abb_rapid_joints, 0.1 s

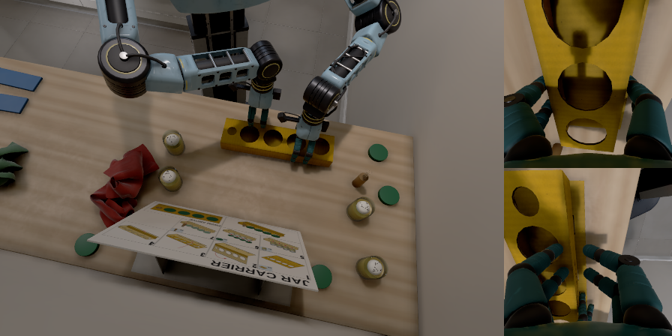R joints 75 12 -102 106 -110 80 124, 323 35 919, 1 0 -100, -90 43 -1, 25, tips 19 -40 131, 19 1 127, -19 1 127, -19 -36 130. L joints 41 38 -62 104 50 -87 29, 445 138 888, 9 -5 -99, -89 45 -10, 90, tips 19 51 135, 19 -55 129, -19 -54 129, -19 73 128. Torso joints 791. Base. Camera 780 -145 1648, -36 14 -92, 27 96 4
T_ROB_R: MoveAbsJ [74.8,11.5,-102.3,106.2,-109.6,80.0,123.6], vmax, fine, tool0;
T_ROB_R: g_MoveTo 25.1;
T_ROB_R: Set_thumb [18.6,-40.1,130.9];
T_ROB_R: Set_index [18.6,1.3,127.1];
T_ROB_R: Set_middle [-18.6,1.2,126.7];
T_ROB_R: Set_ring [-18.6,-36.0,129.8];
T_ROB_L: MoveAbsJ [41.1,38.4,-62.3,104.0,50.4,-86.7,28.7], vmax, fine, tool0;
T_ROB_L: g_MoveTo 89.9;
T_ROB_L: Set_thumb [18.8,51.2,134.7];
T_ROB_L: Set_index [18.6,-54.9,129.0];
T_ROB_L: Set_middle [-18.6,-53.9,129.2];
T_ROB_L: Set_ring [-18.6,72.5,128.0];
Set_torso [791.1];
Set_base [0.0,0.0,0.0];

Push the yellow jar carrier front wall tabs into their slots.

T_ROB_R: MoveAbsJ [74.4,11.5,-102.4,105.5,-109.1,79.7,122.9], vmax, fine, tool0;
T_ROB_R: g_MoveTo 24.9;
T_ROB_R: Set_thumb [18.6,-40.2,130.6];
T_ROB_R: Set_index [18.6,1.2,127.1];
T_ROB_R: Set_middle [-18.6,0.8,126.4];
T_ROB_R: Set_ring [-18.6,-36.6,130.8];
T_ROB_L: MoveAbsJ [41.0,38.6,-62.3,104.2,50.3,-86.5,28.8], vmax, fine, tool0;
T_ROB_L: g_MoveTo 93.1;
T_ROB_L: Set_thumb [18.8,58.2,134.7];
T_ROB_L: Set_index [18.6,-53.2,129.0];
T_ROB_L: Set_middle [-18.6,-52.3,129.2];
T_ROB_L: Set_ring [-18.6,73.1,128.3];
Set_base [0.0,0.1,0.0];
